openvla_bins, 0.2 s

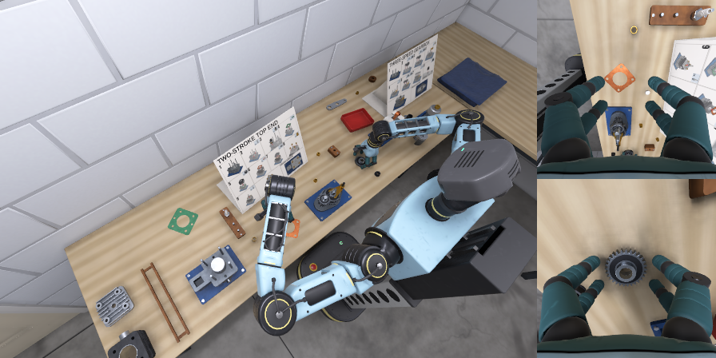R 464 -98 1249, -4 47 88, -30 -85 43, 64, tips 19 -40 131, 19 40 131, -19 40 131, -19 -40 131. L 27 127 893, -4 46 89, -61 -72 35, 53, tips 19 35 131, 19 -35 131, -19 -35 131, -19 35 131. Base. Camera 1068, 4 -46 -88

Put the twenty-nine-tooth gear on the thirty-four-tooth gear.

128 130 133 128 128 128 148 128 128 128 128 128 128 128 128 128 128 128 128 128 128 128 128 128 128 121 128 128 128 128 128 128 128 128 128 128 128 128 128 128 128
